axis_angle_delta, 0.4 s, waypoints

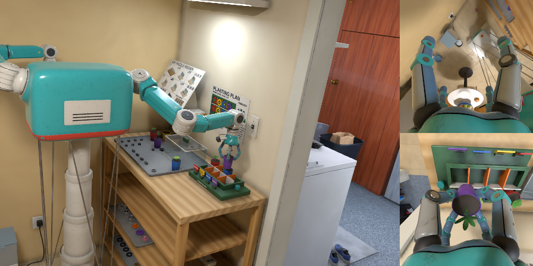R -259 -679 182, -1 1 -100, 75 -67 -1, 46, tips 0 -29 123, 30 0 123, 0 30 123, -30 0 123. L 414 51 366, 0 0 -100, 0 -100 0, 126, tips 0 73 123, 73 0 123, 0 -73 123, -73 0 123. Base. Camera -1573 418 872, 78 -54 -32, -53 -84 12

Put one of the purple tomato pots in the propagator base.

right position: -2.0 -4.3 -2.9; rotation: 0.00 0.34 -0.94 2.1; gripper: 3.2; thumb: 0.0 0.9 -0.3; index: -1.2 0.0 -0.4; middle: 0.0 -1.4 -0.4; ring: 1.2 0.0 -0.4
left position: 0.0 0.0 0.0; rotation: 0.55 -0.83 0.11 0.1
base: 0.1 0.0 0.0
